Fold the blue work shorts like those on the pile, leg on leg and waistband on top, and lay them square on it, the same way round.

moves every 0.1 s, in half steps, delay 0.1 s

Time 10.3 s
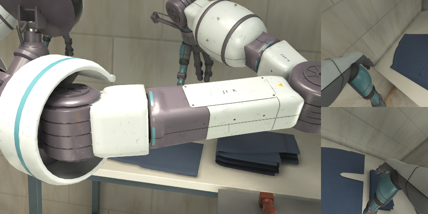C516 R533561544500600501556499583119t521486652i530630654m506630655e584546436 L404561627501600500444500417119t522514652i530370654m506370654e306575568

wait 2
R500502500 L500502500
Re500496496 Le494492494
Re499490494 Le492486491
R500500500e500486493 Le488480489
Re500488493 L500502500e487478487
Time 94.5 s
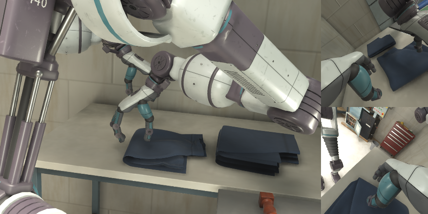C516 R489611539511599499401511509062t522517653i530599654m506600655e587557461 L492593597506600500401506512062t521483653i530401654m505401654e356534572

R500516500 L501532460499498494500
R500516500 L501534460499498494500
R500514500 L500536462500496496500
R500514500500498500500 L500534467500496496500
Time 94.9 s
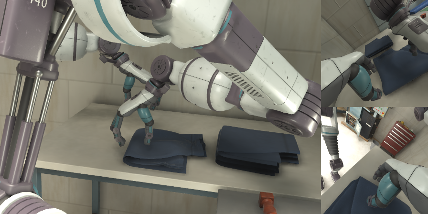C516 R489614539511599499401511509062t522517653i530599654m506600655e586558460 L492600587510600499401510510062t521483653i530401654m506401654e352537568

R500514500 L499538468
R500514500 L498540471e496506493
R500514500 L500544474
R500512500 L502544480
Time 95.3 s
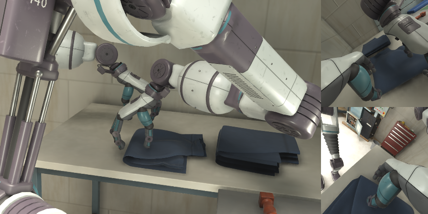C516 R489617539511599499401511508062t522517653i530599654m506600655e586559460 L492608582511599499401511508062t521483653i530401654m506401654e351538567

R500512500 L500546486
R500512500 L499544491
R500510500 L499538498
R500510500 L500534500
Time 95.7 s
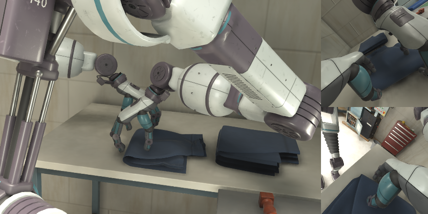C516 R489619539511599499401511508062t522517653i530599654m506600655e585560459 L492617579511599499401511509062t521483653i530401654m506401654e351542566

R500508500 L500528500
R500506500 L500524500
hold
L500504500
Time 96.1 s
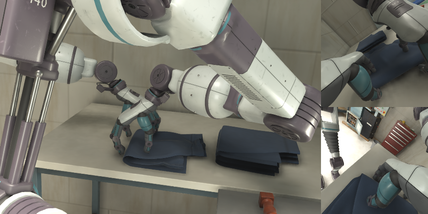C516 R489621539511599499401511508062t522517653i530599654m506600655e585561459 L492622579511599499401511508062t521483653i530401654m506401654e352544565

R500500500
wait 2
R500502500 L500502500
R500506500 L500506500
R500508500 L500508500
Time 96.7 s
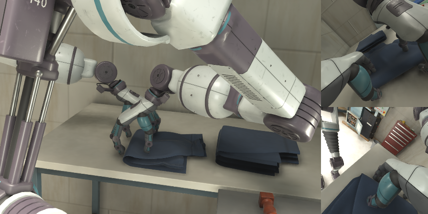C516 R489621539511599499401511508062t522517653i530599654m506600655e585561459 L492622579511599499401511508062t521483653i530401654m506401654e352544565

R500506500 L500508500
R500506500 L500506500m501500501
R500508500 L500508500
R501508502
